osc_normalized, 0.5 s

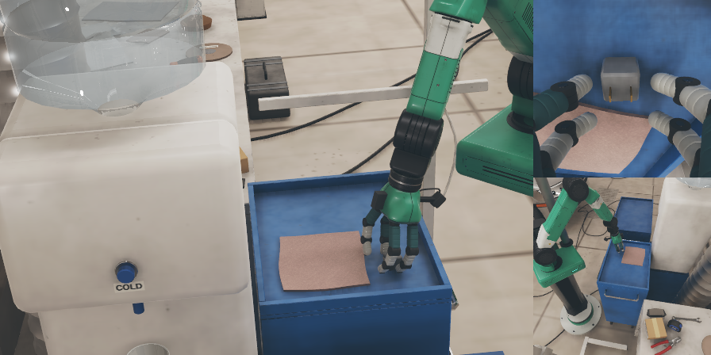R 119 491 26, 13 23 -97, -87 49 0, 47, tips 18 -31 147, 18 31 146, -18 31 147, -18 -31 146. Camera -661 1620 970, 60 -64 -49, -75 -66 -6

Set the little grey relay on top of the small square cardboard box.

[0.000, 0.000, 0.000, 0.000, 0.000, 0.000, 0.85, 0.000, 0.097, 0.004, 0.000, -0.092, 0.000, 0.000, -0.092, 0.001, 0.000, 0.087, 0.000]
